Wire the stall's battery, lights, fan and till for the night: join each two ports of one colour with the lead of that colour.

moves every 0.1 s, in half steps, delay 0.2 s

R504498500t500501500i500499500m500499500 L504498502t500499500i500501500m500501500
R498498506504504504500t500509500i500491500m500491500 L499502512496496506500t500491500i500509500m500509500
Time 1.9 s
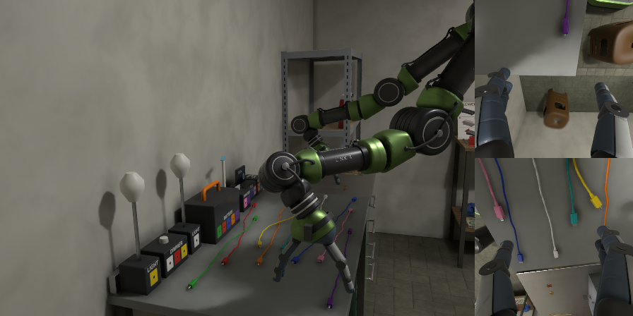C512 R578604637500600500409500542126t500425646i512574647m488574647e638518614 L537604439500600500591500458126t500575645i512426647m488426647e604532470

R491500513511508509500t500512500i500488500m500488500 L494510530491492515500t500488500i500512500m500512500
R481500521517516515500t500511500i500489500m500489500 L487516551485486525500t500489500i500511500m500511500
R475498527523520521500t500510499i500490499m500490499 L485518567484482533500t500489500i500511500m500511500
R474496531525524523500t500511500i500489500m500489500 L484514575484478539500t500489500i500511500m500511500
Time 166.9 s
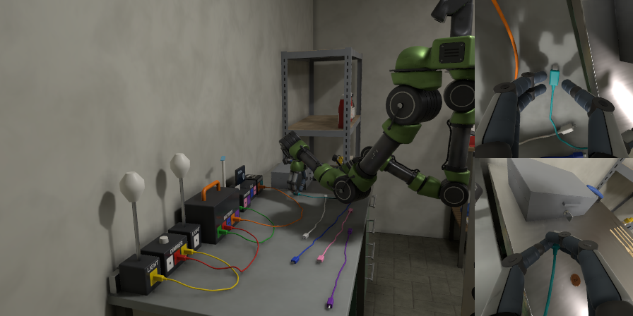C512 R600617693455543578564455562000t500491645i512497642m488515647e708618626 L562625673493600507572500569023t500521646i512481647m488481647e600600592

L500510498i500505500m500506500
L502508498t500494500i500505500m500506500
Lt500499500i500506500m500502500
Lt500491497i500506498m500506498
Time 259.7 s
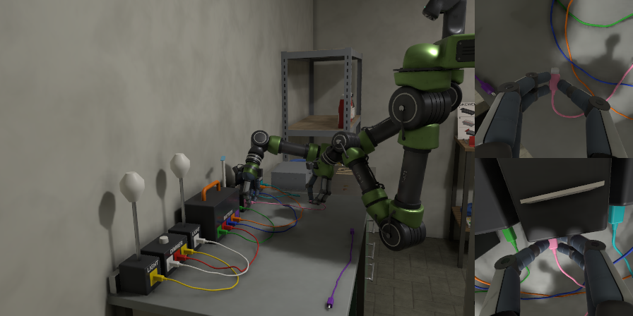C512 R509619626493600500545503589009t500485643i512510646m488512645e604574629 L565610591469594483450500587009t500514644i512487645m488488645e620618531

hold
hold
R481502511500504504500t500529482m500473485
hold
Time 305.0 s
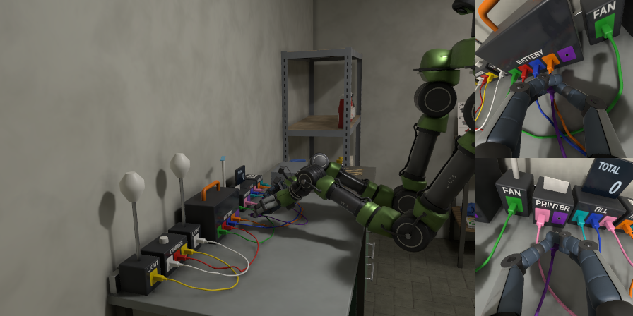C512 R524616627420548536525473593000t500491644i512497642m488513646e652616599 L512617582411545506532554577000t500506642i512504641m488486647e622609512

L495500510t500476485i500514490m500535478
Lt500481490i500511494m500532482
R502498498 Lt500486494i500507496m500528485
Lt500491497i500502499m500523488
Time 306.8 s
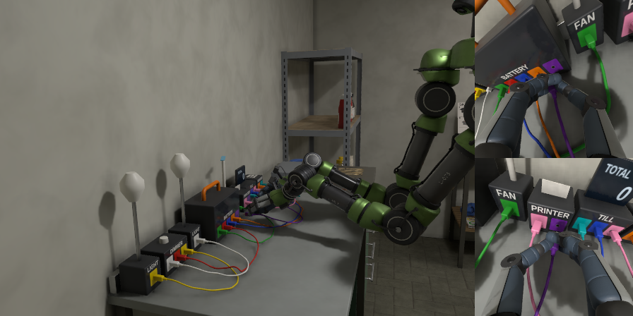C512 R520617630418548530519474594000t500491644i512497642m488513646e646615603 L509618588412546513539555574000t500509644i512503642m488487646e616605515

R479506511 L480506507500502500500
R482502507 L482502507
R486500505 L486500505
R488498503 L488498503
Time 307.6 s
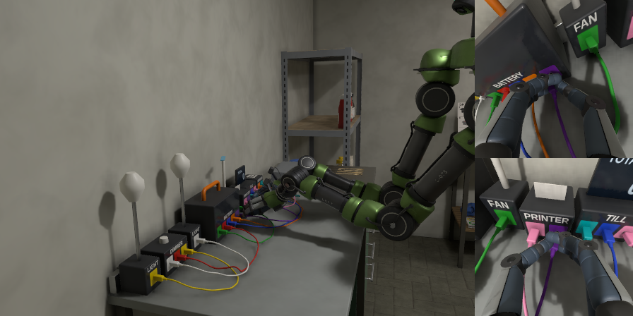C512 R514619633416547525520485597000t500491644i512497642m488512646e643614605 L504620590412546515541555573000t500509644i512503642m488487646e613602517

R478506509t500520489i500490493m500473485 L478502505t500482491i500508495m500526487
R476506509t500524486i500488492m500471484 L474504505t500478488i500511493m500528484
R474506507t500527483i500486490m500469481 L474504505500500500500t500475485i500513491m500531482
R472506507t500530481i500484489m500466479 L472502507t500473483i500515490m500534480
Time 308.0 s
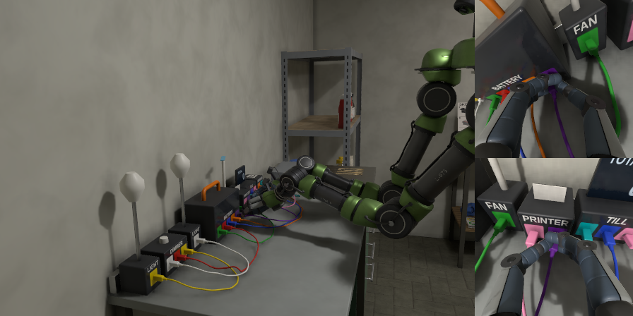C512 R513619633416547525520485597000t500491644i512495642m488511645e641613606 L503620591412546515541555572000t500509644i512503642m488488646e611601518

R474506507t500529482 L472502507t500470481i500517489m500536478
Rt500531478i500485490m500469485 Lt500471482m500537477
R476506505 Lt500468477m500532483
hold
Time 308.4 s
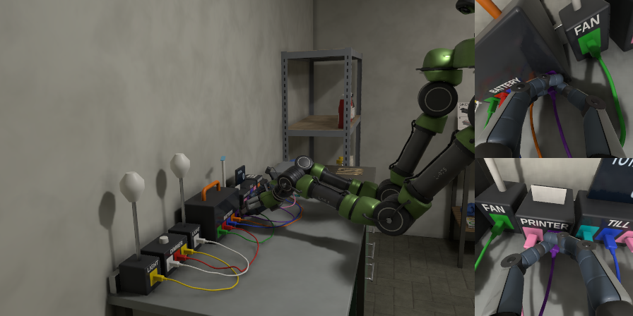C512 R512619634416548525520485597000t500493642i512494640m488512645e639612606 L501621592413546515542555572000t500507643i512505641m488487646e609600519

hold
hold
R490502503500500502500t500522487i500489493m500474489 L490498501t500477485i500512492m500526488
R500498502t500508496i500496498m500490497 L498498496t500492496i500504498m500510497
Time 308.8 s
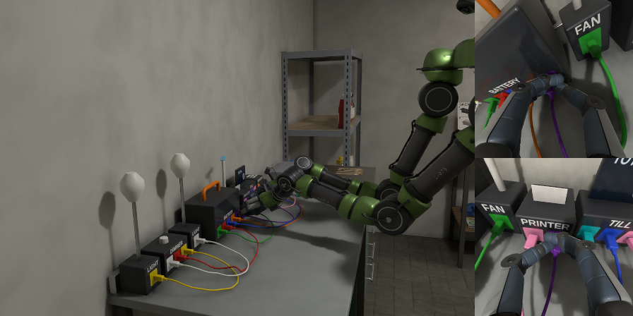C512 R511620634416548525520485597000t500495641i512494640m488514646e638612607 L501621592413547515542555572000t500505642i512506641m488486646e609599519

R502498502t500499500i500501500m500501500 L500498494t500501500i500499500m500499500
R502498502t500498500i500502500m500502500 L498496494t500502500i500498500m500498500
R500498504t500500499 L498496494t500501500i500498500m500497500
Rt500502499 L500496492t500499499i500498500
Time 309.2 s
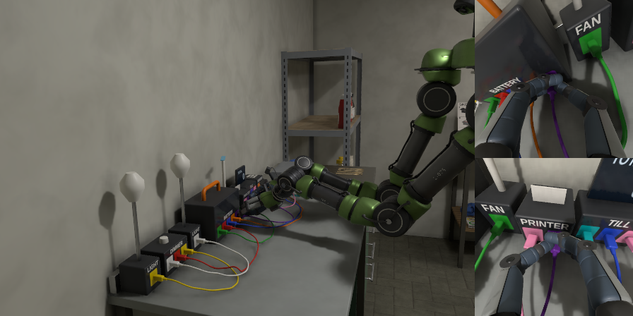C512 R511620634416548525521485597000t500492642i512495641m488515646e639613606 L501621591413546515541555572000t500508642i512504641m488485647e610600519

R508496502t500503499 L504494492
R512494499t500501500i500507502m500499500 L505494490t500502501i500488503m500501500
R514490497t500497502i500515504m500498500 L509490489t500504502i500485505m500503500
R522484495t500495502i500517505 L519484487t500504502i500486505
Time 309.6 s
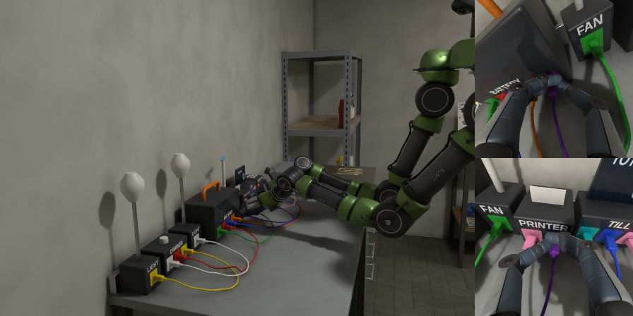C512 R511620634415547525520486597000t500491642i512496640m488516646e639613606 L500620591413546515542555572000t500510643i512503641m488482646e610601518

R539472486t500495502i500513504 L537470482t500503501
R557458477 L557456477t500502501
R573446470i500503501 L573444470t500501500
R580438468t500494501i500507501m500505500 L580436468t500504500i500494500m500496500
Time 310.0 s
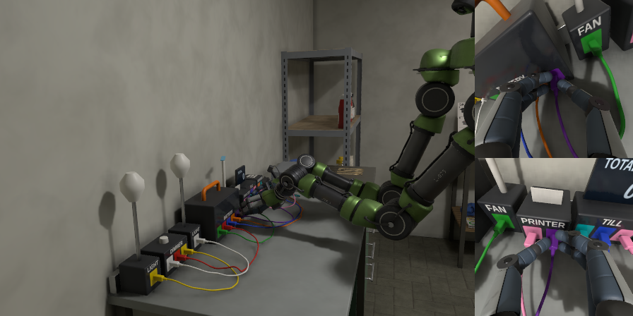C512 R515617634416547525521485597010t500486644i512512645m488515646e642613606 L504618589413546515542555572010t500515645i512489646m488485646e612602517

R580440468t500486501i500515501m500514500 L580438468t500513500i500485500m500487500
R577442470t500485501i500516501m500515500 L579442470t500516500i500483500m500485500
R576446468t500489500 L577446470m500488500
R576446468 L578446468t500506500
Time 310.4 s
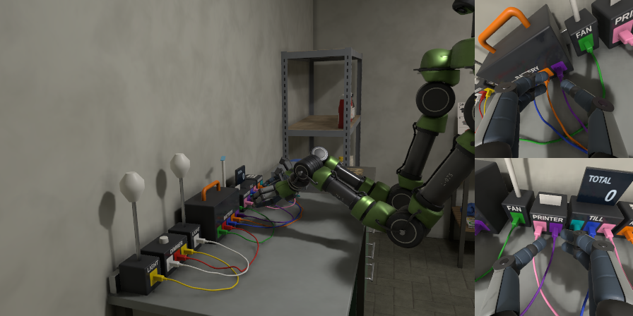C512 R527608629415547525521485597028t500477645i512521646m488522647e649616603 L516609585413546515542555572026t500522645i512480646m488479647e618606514

R575448470i500503500 L575448470
R567454472t500499500 L567454472
R547468482 L545468480
R525482489 L525482489
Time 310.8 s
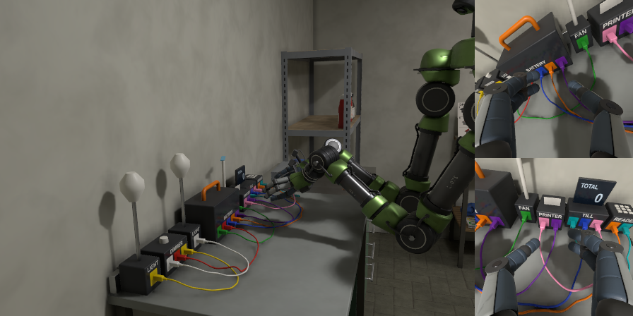C512 R538600625416547525521485597044t500469645i512530647m488530646e656617600 L527601581413546515542555572044t500531645i512470646m488470647e624610511

hold
hold
hold
hold
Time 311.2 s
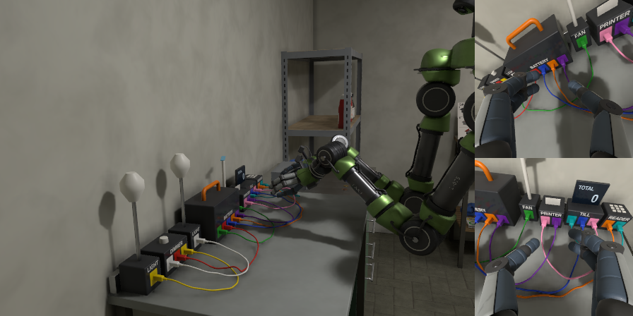C512 R542597623416547525521485597044t500469645i512530647m488530646e659618599 L532598579412546515541555572044t500531645i512470646m488470647e626611510

hold
hold
hold
hold
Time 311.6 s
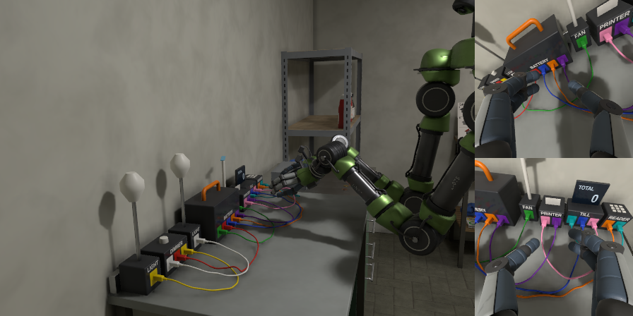C512 R543597623416547525521485597044t500469645i512530647m488530646e659618599 L532598579412546515541555572044t500531645i512470646m488470647e626611510

hold
hold
hold
hold
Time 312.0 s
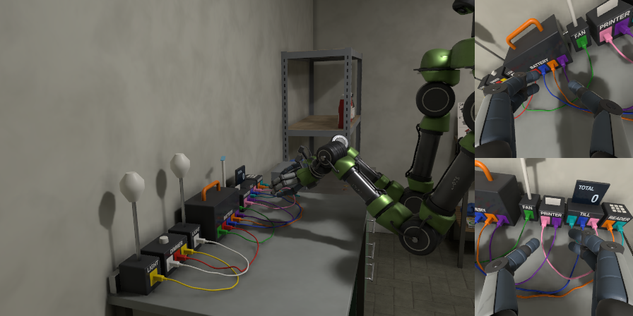C512 R542597623416547525521485597044t500469645i512530647m488530646e659618599 L532598579412546515541555572044t500531645i512470646m488470647e626611510

done
